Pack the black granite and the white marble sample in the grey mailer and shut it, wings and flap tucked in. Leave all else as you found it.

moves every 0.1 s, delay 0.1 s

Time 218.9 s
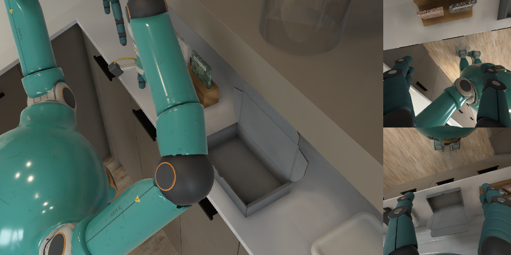C549 R482667415500600501468499595126t500425646i512574647m488574647e499640349 L452673496500600500532500405126t500575645i512426647m488426647e389651509

hold
B499498501
B498494505
B495487511
B493481516
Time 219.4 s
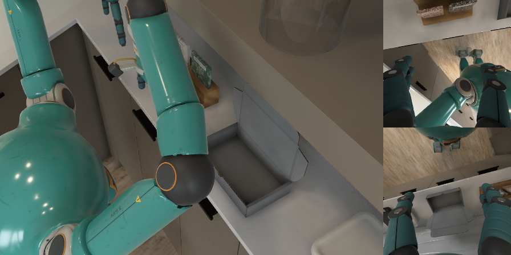C549 R482667414500600501467499595126t500425646i512574647m488574647e499640349 L451673495500600500533500406126t500575645i512426647m488426647e388651508

B491475521
B489470524
B488467527
B488466528
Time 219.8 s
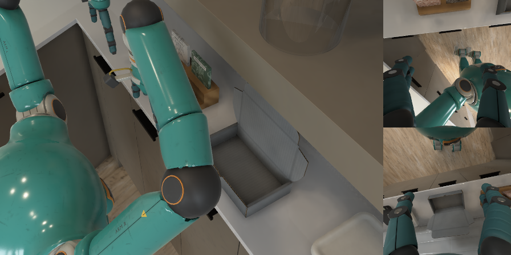C549 R481667407500600501461499592126t500425646i512574647m488574647e501640344 L444673485500600500539500408126t500575645i512426647m488426647e381651496

B488465529
B488465529
B488467528
B489470525
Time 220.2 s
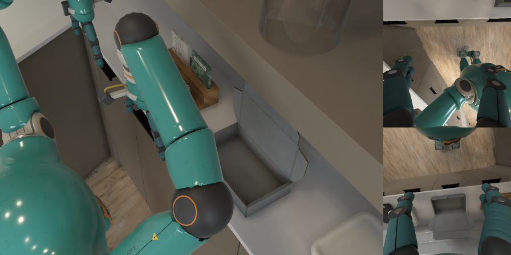C549 R479667397500600501453499588126t500425646i512574647m488574647e506640336 L436673472500600500547500412126t500575645i512426647m488426647e372651477

B490474522
B492479518
B495485513
B497492507
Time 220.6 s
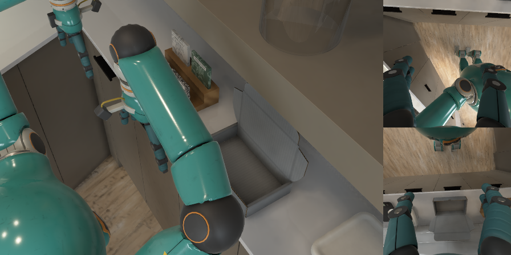C549 R479667389500600501448499585126t500425646i512574647m488574647e509640330 L431672462500600500552500415126t500575645i512426647m488426647e367651462

hold
hold
hold
hold
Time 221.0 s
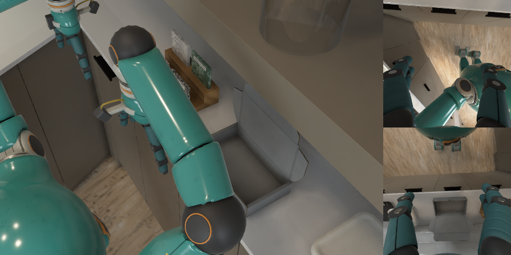C549 R479667389500600501447499585126t500425646i512574647m488574647e510640329 L430673461500600500553500415126t500575645i512426647m488426647e366651460

hold
hold
L500501502
L499501505501499499500
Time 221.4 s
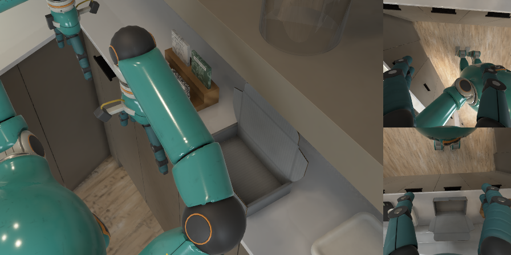C549 R479667389500600501447499585126t500425646i512574647m488574647e510640329 L430673461500600500553500415126t500575645i512426647m488426647e366651460

L499502508501498497500e495504501
L499503511501497496500e492505501
L499504514502496495500e491506502
L499505517502496494500e490509503
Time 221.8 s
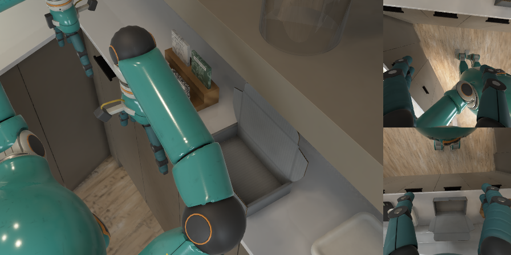C549 R479667389500600501447499585126t500425646i512574647m488574647e510640329 L430674465504600501556499417126t500575645i512426647m488426647e364652460

L499506521503495493500e489511504
L499507523503495493500e488512505
L500509525503495492500e488514507
L501511527503495492500e488516508
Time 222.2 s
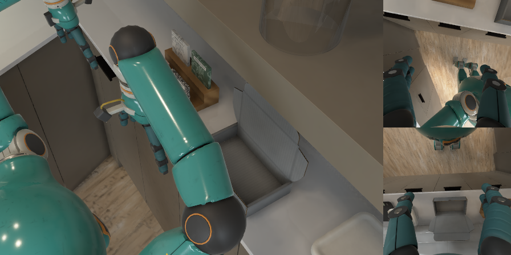C549 R479667389500600501447499585126t500425646i512574647m488574647e510640329 L430677474514599506561496421126t500575645i512426647m488426647e359657462

L502512528504495492500e489517508
L504512528504496492500e491518509
L506514527504497492500e493519510
L508514527505498492500e494519510
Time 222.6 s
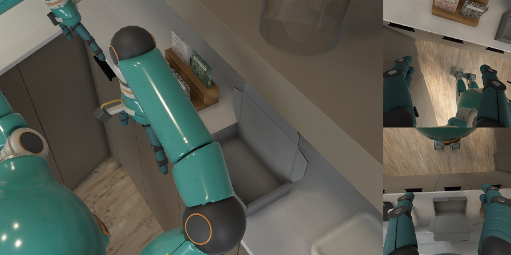C549 R479667389500600501447499585126t500425646i512574647m488574647e510640329 L432682486526596512565492425126t500575645i512426647m488426647e355664466

L511514526505499492500e496519511
L513515523505500493500e499518512
L516514521506500493500e501517512
L519513519506501493500e503515511
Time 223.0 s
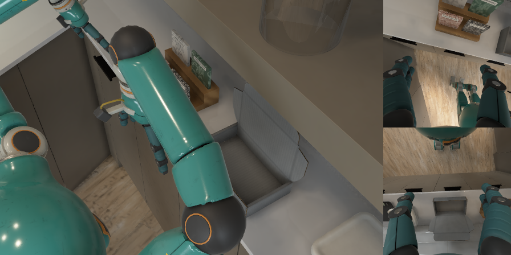C549 R479667389500600501447499585126t500425646i512574647m488574647e510640329 L437688497536591518565490425126t500575645i512426647m488426647e353672471

L520512516506502494500e505514511
L521510513506503495500e507513511
L521508510507503495500e508510510
L521507508507504496500e507508509
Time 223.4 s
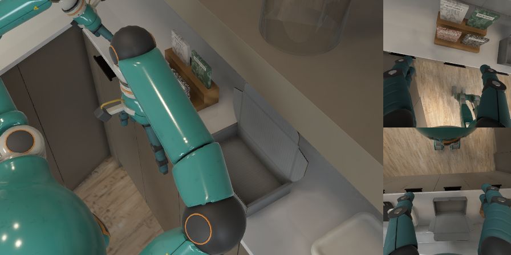C549 R479667389500600501447499585126t500425646i512574647m488574647e510640329 L446693504544586525562491422126t500575645i512426647m488426647e356678476

L521505505507504496500e507507508
L520504504506504496500e508505507
L518502502506504497500e507503505
L516501501505503497500e506502504
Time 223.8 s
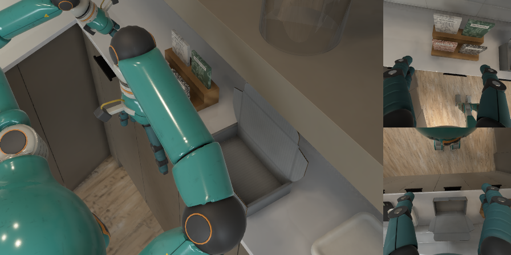C549 R479667389500600501447499585126t500425646i512574647m488574647e510640329 L455695506551581530556495417126t500575645i512426647m488426647e359682479

L513501501504503498500e506502504
L510500500504502498500e504502503
L508500499503502498500
L505500500502501499500
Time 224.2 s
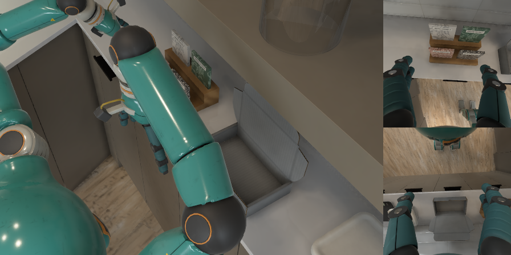C549 R479667389500600501447499585126t500425646i512574647m488574647e510640329 L461695506554577533553499415126t500575645i512426647m488426647e361682481

hold
hold
R501500500500501500500t500501500i500499500m500499500 L500500500t500499500i500501500m500501500
R506502498503506500500t500509500i500491500m500491500 L503501502t500491500i500509500m500509500
R512503496507512499500t500512500i500488500m500488500e512506485 L506502505500501500500t500494502i500503501m500503501
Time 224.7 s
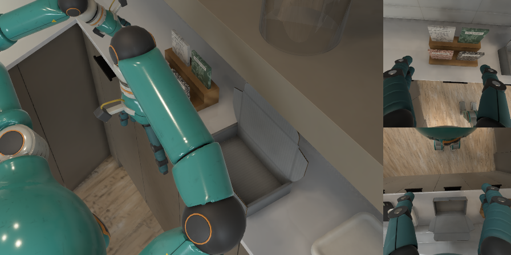C549 R479667389500600501448499585126t500425646i512573647m488573647e510640329 L461695506555577534552500415126t500575645i512426647m488426647e362682481

R523506494512522499500t500511500i500489500m500489500e518511473 L508504507500501501500t500488503i500509502m500509502
R531508492517531500500t500508499i500490499m500490499e519513460 L509505508501501501500t500498499i500504499m500504499
R536509489520537502500t500506500i500489500m500489500e521519453 L512506511501501501500i500502499m500502499
R537509489522538503500t500506500i500489500m500489500e520523451 L515506514501501501500t500502498i500501499m500501499
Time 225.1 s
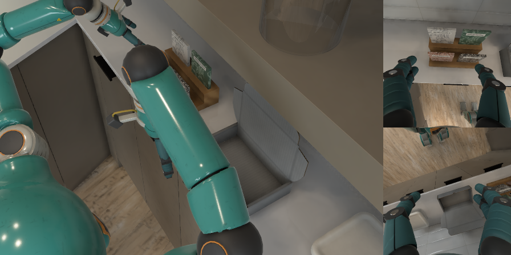C549 R488670387503598517476484596104t500439646i512559647m488559647e516644318 L464697509555577533551501414112t500564648i512435648m488435648e364682482

R539510490523537506500t500506500i500488500m500488500e518528451 L517508516500501501500t500499500
R539511490524536509500t500507500i500489500m500489500e513530449 L518509517501502501500t500489503i500510502m500510502
R538511489525535512500t500508500i500489500m500489500e506530446 L518509517501502501500t500498500i500501500m500501500
R538510489526534514500t500508500i500488500m500488500e499529445 L518509517501502501500t500495501i500504501m500504501
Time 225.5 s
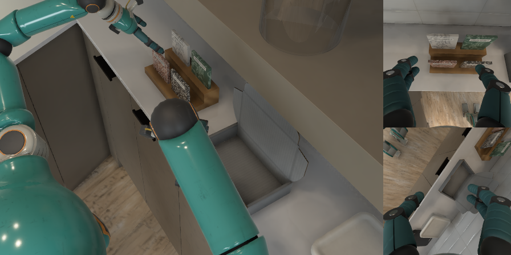C549 R504674383513588545531453583082t500446646i512546647m488546647e524656296 L471700516554578533549502413109t500563647i512438647m488438647e371681485

R538511490526532517500t500509500i500488500m500488500e494531446 L518508517501501501500t500505498i500496499m500496499
R538512490527530519500t500509500i500489500m500489500e488531448 L518509517501501501500t500498500i500502500m500502500
R539512490528527521500t500509500i500495500m500495500 L518508517501502501500t500503499i500497499m500497499
R538511490529525523500t500511500i500496500m500496500 L516507516t500502499
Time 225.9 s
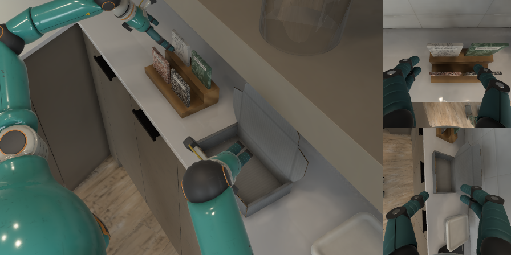C549 R521678379521570568574443535059t500456646i512532647m488532647e521669273 L479704523553578532547504412106t500562646i512439648m488439648e379680488

R537511490528522524500t500512500 L513506512501501501500
R534510491526519523500t500503499i500495499m500495499 L510505509
R526507494521514517500t500509498i500491498m500491498 L508504508
R516505496514509511500t500503499i500498499m500498499 L506503507500500500500
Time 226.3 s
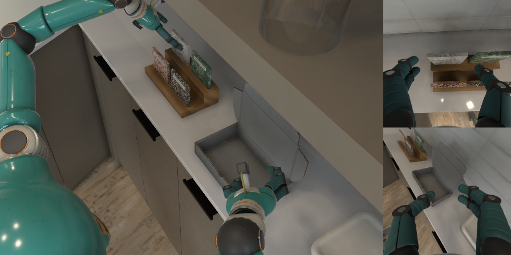C549 R537682376527546585594468487043t500468646i512528647m488528647e512679257 L485706529553579532545506411110t500564646i512437647m488437647e385681489

R508502498507504506500t500509498i500496499m500496499 L504502504
Rt500500501i500504501m500504501
Ri500504501m500504501
hold
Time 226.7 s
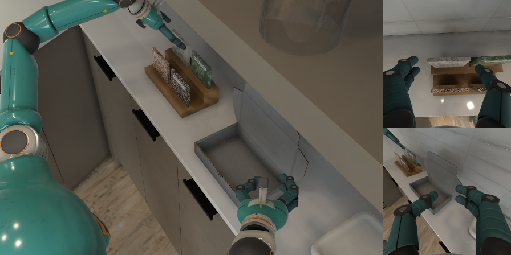C549 R542683375529538588595481476033t500474644i512524646m488524646e509681253 L487707531553579532545506411110t500564645i512437647m488437647e387681490

hold
Rt500499500
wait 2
L502504500
L505508501
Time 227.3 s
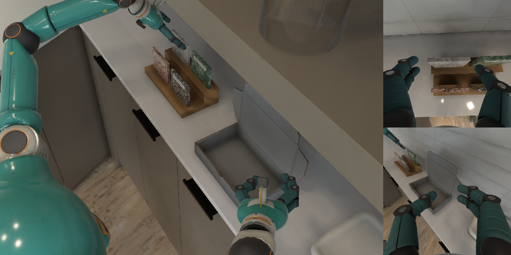C549 R541683375529538588595481476040t500471645i512528647m488528647e509681253 L487707531553579532545506411110t500564645i512437647m488437647e387681490

L507512503
L509513504
L509513505e508499501
L509512504
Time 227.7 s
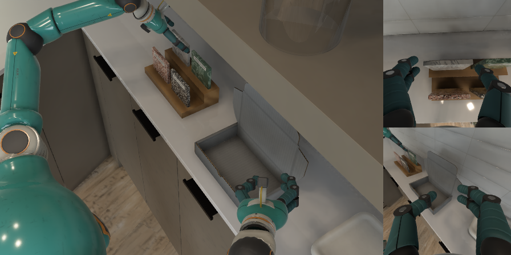C549 R541683375529538588595481476040t500471645i512528647m488528647e509681253 L490713532553579532545506411110t500564645i512437647m488437647e389682490

L507509502
L505508501
L503503501501501500500
hold
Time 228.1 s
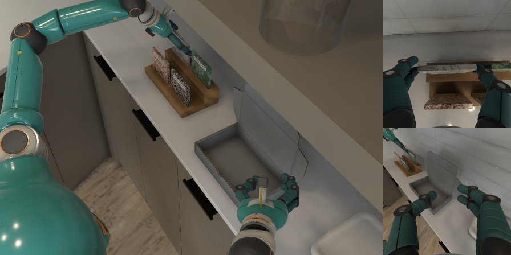C549 R541683375529538588595481477040t500471645i512528647m488528647e509681253 L493716533553579532545506411110t500564645i512437647m488437647e392682491

L500499500500500500500
hold
L500500500t500493500i500496500m500507500
Lt500479503m500518502
Lt500479503i500496500m500518502
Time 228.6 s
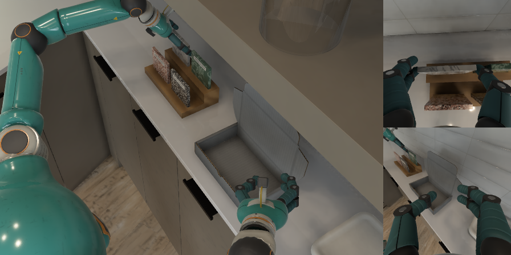C549 R541683375529538588595481477040t500471645i512528647m488528647e509681253 L493716533553579532545506411106t500560646i512435647m488441647e392682491

Lt500479502i500495500m500518501
Lt500477501
Li500498500
Lt500477501
hold
Lt500477500
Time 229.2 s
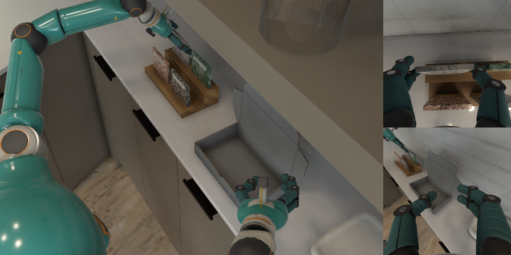C549 R541683374529538588595481476040t500471645i512528647m488528647e509681253 L493716532553579531544505410100t500552649i512429647m488441647e392682491

Lt500478500
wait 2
L498496502
L498490502
L499480502
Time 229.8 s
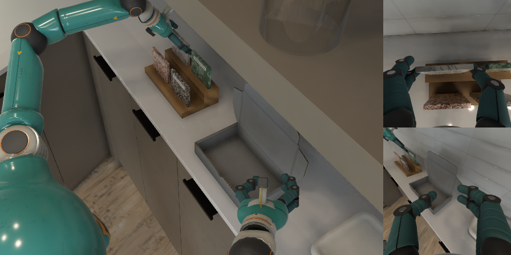C549 R542683374529538588595481476040t500471645i512528647m488528647e509681253 L493715532553579531544505410100t500551649i512429647m488441647e392682491

L499471501502499499500
L495464499504499497500
L491462494505500494500
L483469484504500495500
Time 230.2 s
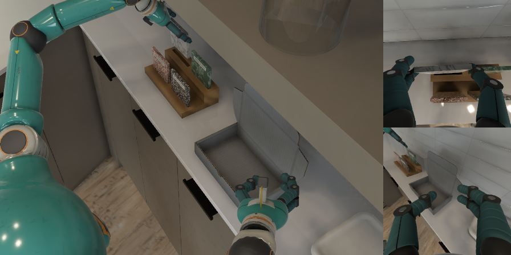C549 R541683375529538588595481477040t500471645i512528647m488528647e509681253 L492703532555576534545506411098t500549650i512429647m488438647e392680490

L477479474503500496500
L482490462
L492497453
L503499446
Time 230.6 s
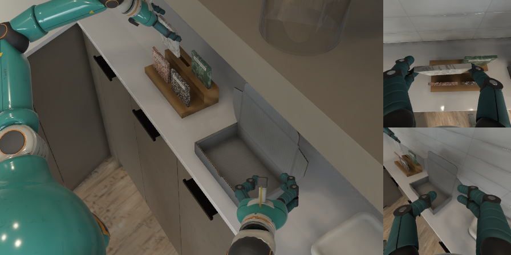C549 R541683375529538588595481477040t500471645i512528647m488528647e509681253 L484696520559572537546507411098t500549650i512429647m488438646e381679488

L509499443
L511500442
L512501442e517489500
L514501443e525488500
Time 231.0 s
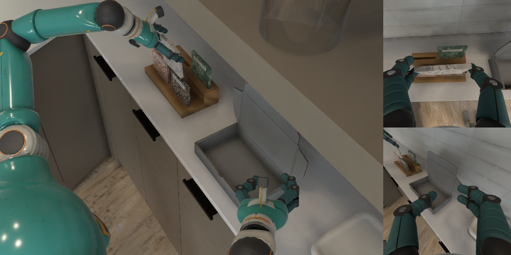C549 R541683375529538588595481476040t500471645i512528647m488528647e509681253 L488696495559572536546507411098t500549650i512429647m488438646e383678488

L517502444499500501500e533488500
R500500500 L522506447498500503500e543487499
L526507449498500503500e550486495
L529509449498500503500e552487492
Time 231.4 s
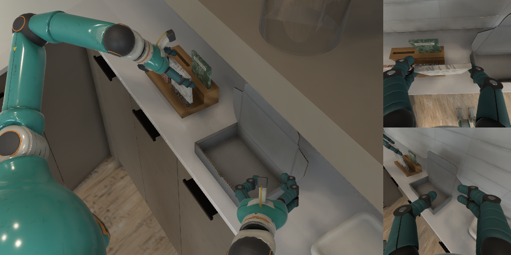C549 R541683375529538588595481476040t500471645i512528647m488528647e509681253 L496697472558574536546507411098t500549650i512429647m488438646e397672488

L529510450498501503500e554488487
L530509450498501503500e554489483
L530509450497500503500e553489478
L529510450497500503500
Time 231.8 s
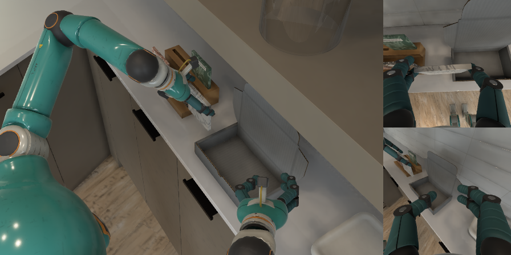C549 R541683375529538588595481476040t500471645i512528647m488528647e509681253 L509702450554577533545507411098t500549650i512429647m488438646e420667482

L529509450498501503500
L528509451498501503500
L526508455498500503500
L520506465499500502500
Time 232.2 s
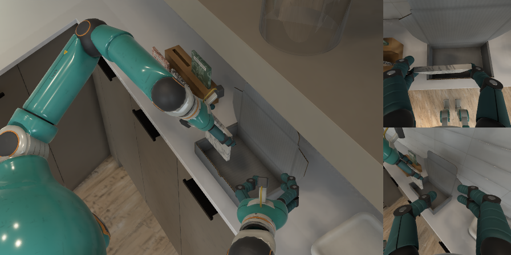C549 R541683375529538588595481476040t500471645i512528647m488528647e509681253 L521706429550581531545506411098t500549650i512429647m488438647e442665470

L513504477499500501500
L506501489
hold
L500499500
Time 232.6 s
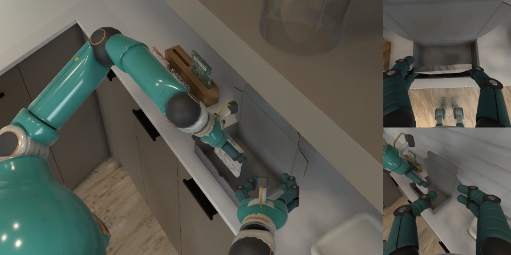C549 R541683375529538588595481476040t500471645i512528647m488528647e509681253 L526708420549582530545506411098t500549650i512429647m488438646e451665462

hold
hold
L501507501e500500500
L501516502
L500524501
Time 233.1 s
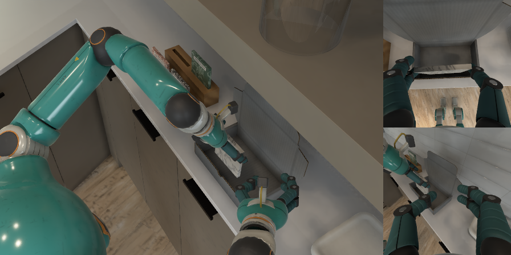C549 R541683375529538588595481477040t500471645i512528647m488528647e509681253 L526709420549582530545506411098t500549650i512429647m488438646e451665462

L498529499
L496530497
L496527497
L500520500
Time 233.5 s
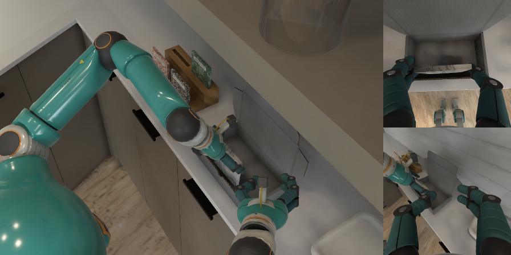C549 R541683375529538588595481476040t500471645i512528647m488528647e509681253 L526721420549582530545506411098t500549650i512429647m488438646e453670463

L506512504
L513509509501500499500
L519510512502500498500
L522516514502500498500
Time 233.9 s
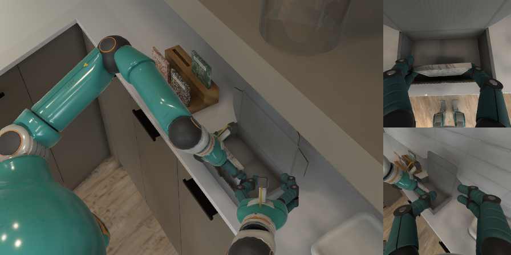C549 R541683375529538588595481476040t500471645i512528647m488528647e509681253 L528727422550581530545506411098t500548650i512429647m488438646e454673464

L522520514502500497500
L518523511502500497500e506511499
L514524508502500497500
L510521506
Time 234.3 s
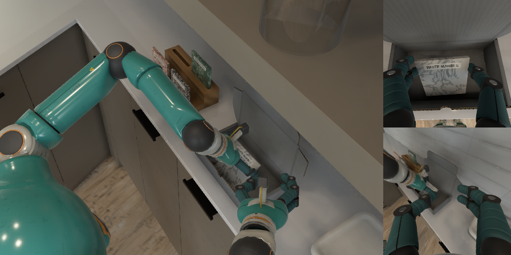C549 R542683375529538588595481477040t500471645i512528647m488528647e509681253 L537734428553578533545506411098t500548650i512429647m488437646e457678464

L507518504
L504513503
L502509502
L501505501
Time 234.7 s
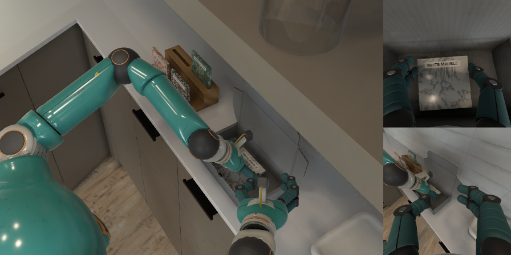C549 R541683375529538588595481476040t500471645i512528647m488528647e509681253 L541742430555577533545507411098t500548650i512429647m488437646e459683464

hold
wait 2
Lt500491500m500512502
Lt500499500m500500501
Lt500502500i500498500m500499500
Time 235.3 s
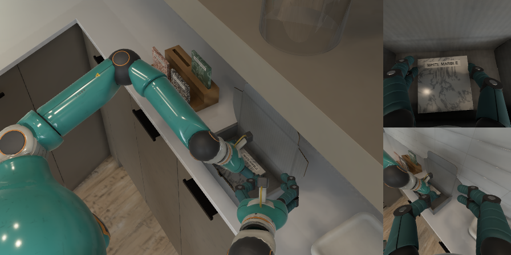C549 R541683375529538588595481477040t500471645i512528647m488528647e509681253 L541743430555577533545506411098t500548650i512429647m488437646e459684464

Lt500503500i500497500m500498500
Lt500504501m500497500
Lt500513500m500492500
Lt500516498
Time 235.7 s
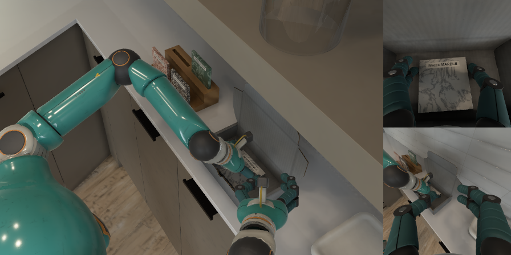C549 R541683375529538588595481477040t500471645i512528647m488528647e509681253 L541743430555577534545507411106t500553650i512426647m488433646e459683464

Lt500515496m500496500
Lt500511496i500501500
Li500502500
Lt500504499
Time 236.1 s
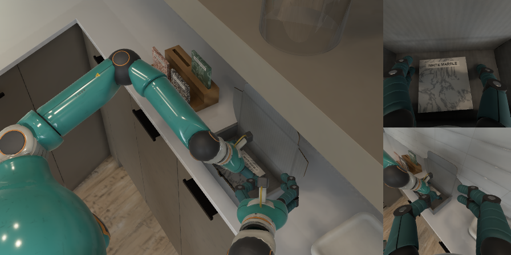C549 R541683375529538588595481476040t500471645i512528647m488528647e509681253 L541743430555577534545507411126t500570647i512427647m488427646e459683464

Lt500502499m500501500
L500498500
L500495500
L500489500t500501500
L498482499
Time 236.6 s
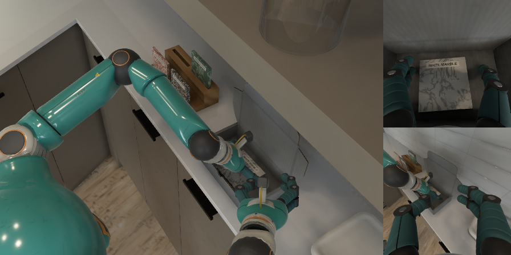C549 R541683375529538588595481476040t500471645i512528647m488528647e509681253 L541742430555577534545507411126t500572645i512428647m488428646e459683464

L494474499
L487468498
L480467504
L474469514
